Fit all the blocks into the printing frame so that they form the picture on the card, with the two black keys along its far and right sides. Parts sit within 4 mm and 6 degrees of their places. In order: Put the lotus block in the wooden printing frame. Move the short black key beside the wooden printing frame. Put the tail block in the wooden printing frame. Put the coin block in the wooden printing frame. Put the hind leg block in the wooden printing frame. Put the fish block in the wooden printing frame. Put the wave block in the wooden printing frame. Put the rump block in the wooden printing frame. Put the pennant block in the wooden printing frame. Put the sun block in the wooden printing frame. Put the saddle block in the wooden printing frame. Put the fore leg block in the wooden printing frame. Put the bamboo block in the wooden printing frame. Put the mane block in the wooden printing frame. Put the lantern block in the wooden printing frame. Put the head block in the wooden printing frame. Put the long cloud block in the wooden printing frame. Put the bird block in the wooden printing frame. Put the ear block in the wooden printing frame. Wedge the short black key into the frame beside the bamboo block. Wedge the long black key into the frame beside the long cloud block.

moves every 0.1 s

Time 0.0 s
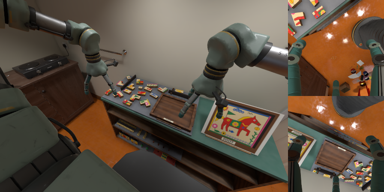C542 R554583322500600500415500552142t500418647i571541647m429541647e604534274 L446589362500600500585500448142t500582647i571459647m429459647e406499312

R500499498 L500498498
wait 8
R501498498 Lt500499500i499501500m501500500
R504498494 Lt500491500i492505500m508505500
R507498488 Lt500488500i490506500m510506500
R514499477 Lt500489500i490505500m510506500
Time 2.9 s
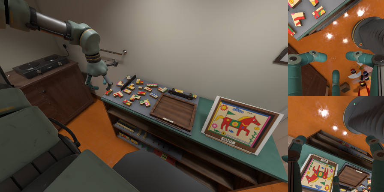C542 R600583252500600500415500552142t500418647i571541647m429541647e639541199 L446589362500600500585500448047t500534639i526485633m474485633e406499312

R533499448 Lt500500495
R531498451 Lt500498495
R527499457
R520499467
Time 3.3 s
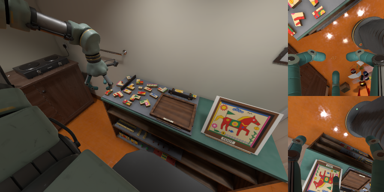C542 R611583236499600500415499552142t500418647i571541647m429541647e635547176 L446589362500600500585500448050t500533633i529483634m472483634e406499313

R513499478
R506499489
hold
R500499499
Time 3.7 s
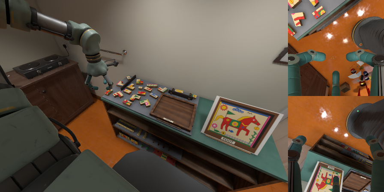C542 R613583232500600500415500552142t500418647i571541647m429541647e633549170 L446589362500600500585500448050t500533633i529483634m472483634e406499313

hold
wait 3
R499498499 L499498498
R499497498
L499498498
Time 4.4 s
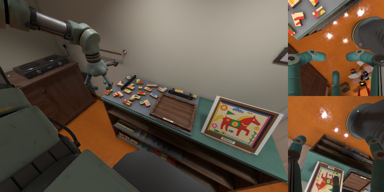C542 R613583232500600500415500552142t500418647i571541647m429541647e633549170 L446588362500600500585500448050t500533633i529483634m472483634e406499313

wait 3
L499499499
L496498500501499500500
L491497501501498500500
L485495502502496501500
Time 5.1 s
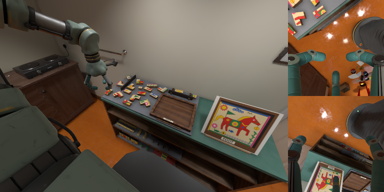C542 R613582232500600500415500552142t500418647i571541647m429541647e632549169 L445588362500600500586500449050t500533633i529483634m472483634e405499312

L478494503503493501500
L472493504504491502500
L465492504505489502500
L459492503505487502500
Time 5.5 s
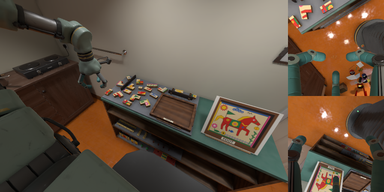C542 R613582232500600500415500552142t500418647i571541647m429541647e633549169 L436586364498600504590504457050t500533633i529483634m472483634e402499308

L453492502506485502500e481502478
L448493500506483502500e478505476
L443495497506482502500e476507473
L439497494506481501500e476509471
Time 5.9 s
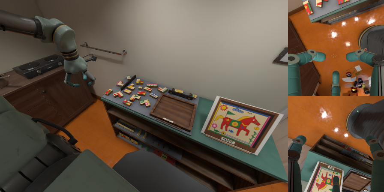C542 R613582232500600500415500552142t500418647i571541647m429541647e633549169 L419584365495599511597508475050t500533633i529483634m472483634e394500299

L436501490505480501500e475512470
L435505487505479500500e475515469
L435510482504479500500e475518469
L437515479504478500500e475522469
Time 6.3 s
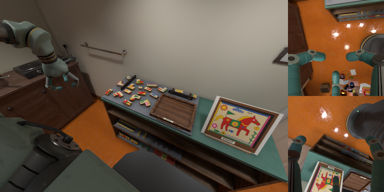C542 R614582232500600500415500552142t500418647i571541647m429541647e633549170 L397586361492599515600508500050t500533633i529483634m472483634e385505288

L439520475502478499500e475525470
L443526472501478498500e475529471
L447532470500479498500e477531473
L453538469500480497500e478535475
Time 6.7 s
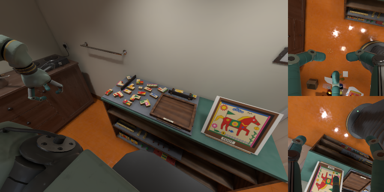C542 R614582232500600500415500552142t500418647i571541647m429541647e633549170 L377594353491598515596505526050t500533633i529483634m472483634e376515277

L460542469499482497500e481536477
L466544469498483496500e482539480
L473547470497485497500e485538483
L479547471496486496500e487537485
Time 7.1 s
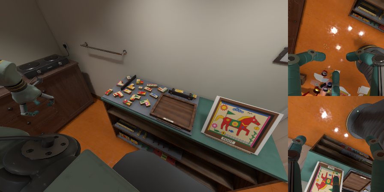C542 R614582232500600500415500552142t500418647i571541647m429541647e633549170 L364610342492599511589502546050t500533633i529483634m472483634e370528269

L485547473496487496500e489537488
L490546476496489496500e491536490
L494544478496490497500e493534492
L498541481496492497500e495530495
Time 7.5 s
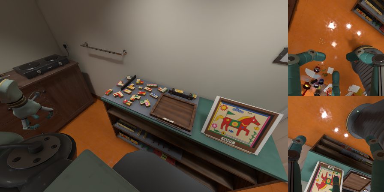C542 R614582232500600500415500552142t500418647i571541647m429541647e633549170 L360627334496600506582500558050t500533633i529483634m472483634e367541265

R500499499 L501536483497493497500e496528496
L502531486497495498500e497524497
L502527489498496498500e498521498
L503522491498497499500e499517499
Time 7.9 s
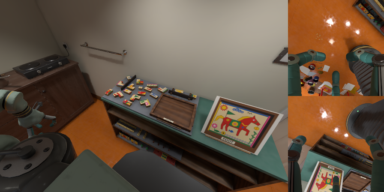C542 R614582232500600500415500552142t500418647i571541647m429541647e633549170 L361639329499600502577500563050t500533633i529483634m472483634e365550264

L503517493498497499500e499515500
L503511495
L502505497
hold
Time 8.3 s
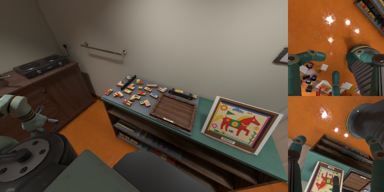C542 R614583232500600500415500552142t500418647i571541647m429541647e633549170 L361644327500600500576500565050t500533633i529483634m472483634e365554264

hold
hold
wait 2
B503499495
B509496484
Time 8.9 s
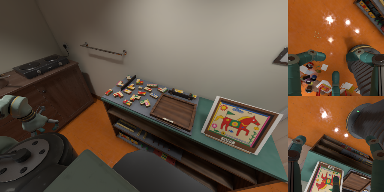C542 R614583232500600500415500552142t500418647i571541647m429541647e633549170 L362644327500600500576500565050t500533633i529483634m472483634e365554264

B517492470
L503498501500500500500 B525488457
L504497501 B532484445
B538481434
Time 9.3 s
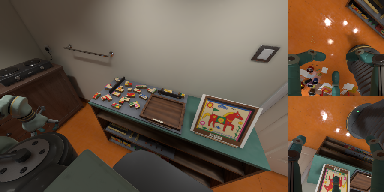C542 R614582232500600500415500552142t500418647i571541647m429541647e634550170 L362644327500600500576500565050t500533633i529483634m472483634e366554264

B542479426
B545477420
B547476417
B547475417
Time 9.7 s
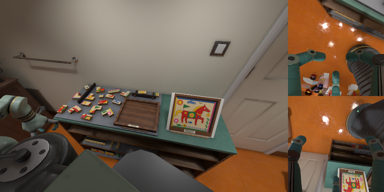C542 R614582232500600500415500552142t500418647i571541647m429541647e633549170 L362644327500600500576500565050t500533633i529483634m472483634e366554264

B545476420
B542478425
B539481432
B534484441
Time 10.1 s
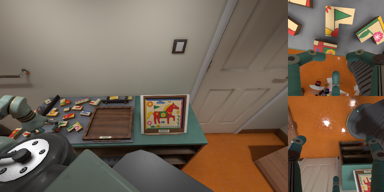C542 R613583232500600500415500552142t500418647i571541647m429541647e632549169 L361644326500600500576500565050t500533633i529483634m472483634e364554263

B527487453
B519491466
B511495481
hold
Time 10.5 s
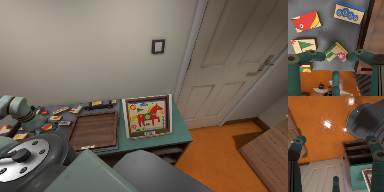C542 R613583232500600500415500552142t500418647i571541647m429541647e632549169 L361644326500600500576500565050t500533633i529483634m472483634e364554263

hold
hold
hold
hold
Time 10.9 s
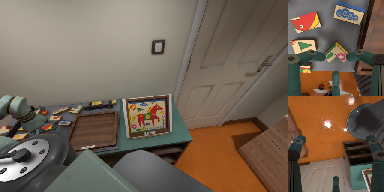C542 R614582232500600500415500553142t500418647i571541647m429541647e634549170 L362644327500600500576500565050t500533633i529483634m472483634e366554264

hold
hold
hold
hold
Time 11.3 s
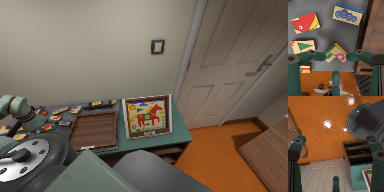C542 R614583232500600500415500552142t500418647i571541647m429541647e633549170 L361644327500600500576500565050t500533633i529483634m472483634e365554264

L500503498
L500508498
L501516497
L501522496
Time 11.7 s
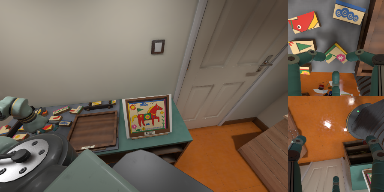C542 R614583232500600500415500552142t500418647i571541647m429541647e633549170 L362647326500600500576500565050t500533633i529483634m472483634e365555264

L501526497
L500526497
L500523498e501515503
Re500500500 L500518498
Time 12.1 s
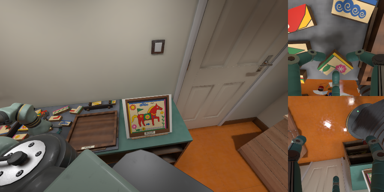C542 R614583232500600500415500552142t500418647i571541647m429541647e633549170 L362656326500600500576500565050t500533633i529483634m472483634e365559266

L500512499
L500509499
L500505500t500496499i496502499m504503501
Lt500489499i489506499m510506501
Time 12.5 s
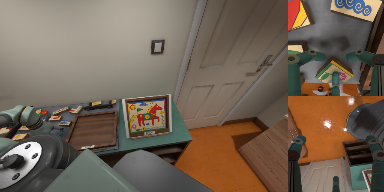C542 R614583232500600500415500553142t500418647i571541647m429541647e633549171 L362659326500600499576500566048t500532633i528484633m473484630e365562267

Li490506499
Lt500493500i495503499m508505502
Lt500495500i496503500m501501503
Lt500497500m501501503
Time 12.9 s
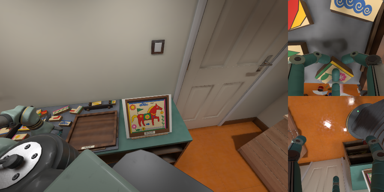C542 R614583232500600500415500552142t500418647i571541647m429541647e633549170 L362659326500600499576500566027t500521633i519489632m482489629e365562267

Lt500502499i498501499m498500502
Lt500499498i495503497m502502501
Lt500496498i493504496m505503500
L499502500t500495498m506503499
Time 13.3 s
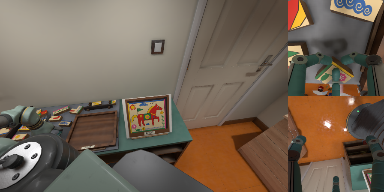C542 R614583232500600500415500552142t500418647i571541647m429541647e633549170 L362659326500600499576500566020t500519631i514492630m484491629e365563267

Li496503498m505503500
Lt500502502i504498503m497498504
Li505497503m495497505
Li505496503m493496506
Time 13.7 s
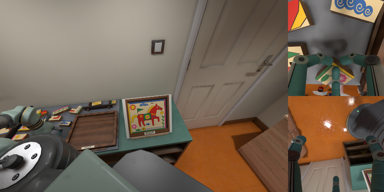C542 R614583232500600500415500552142t500418647i571541647m429541647e633549170 L362660326500600500576500565017t500518632i515491632m488493628e365563267

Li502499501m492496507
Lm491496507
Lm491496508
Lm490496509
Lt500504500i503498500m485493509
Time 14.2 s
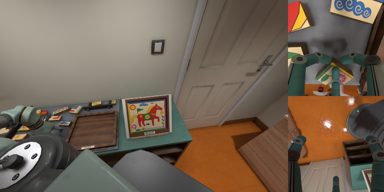C542 R614583232500600500415500552142t500418647i571541647m429541647e633549170 L362659326500600500576500565020t500519632i517490633m487492629e365563267

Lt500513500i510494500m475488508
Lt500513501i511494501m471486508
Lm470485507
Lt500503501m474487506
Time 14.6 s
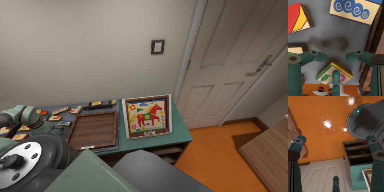C542 R614583232500600500415500552142t500418647i571541647m429541647e633549170 L362659326500600500576500565046t500532633i527485634m474485631e365562267

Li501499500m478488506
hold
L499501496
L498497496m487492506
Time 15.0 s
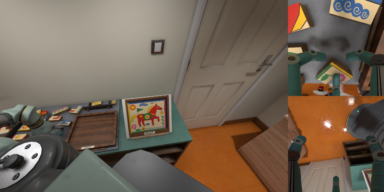C542 R614583232500600500415500552142t500418647i571541647m429541647e633549170 L362659326500600499576500565054t500533634i528484634m465481632e365562268

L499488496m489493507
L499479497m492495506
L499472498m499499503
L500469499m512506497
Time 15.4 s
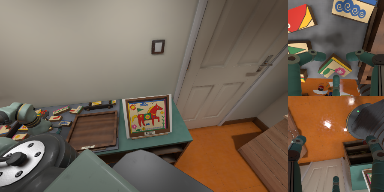C542 R614582232500600500415500552142t500418647i571541647m429541647e633549170 L362653326500600500576500565061t500533634i528484634m456475639e365558265

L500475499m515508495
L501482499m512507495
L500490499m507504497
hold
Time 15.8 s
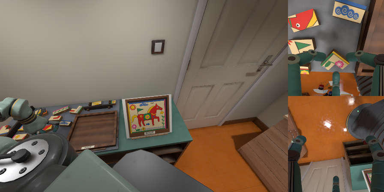C542 R614583232500600500415500552142t500418647i571541647m429541647e633549170 L362646326500600500576500565050t500533634i528484634m470483634e365554264

hold
hold
L500499492500498500500
L500499484500496500500
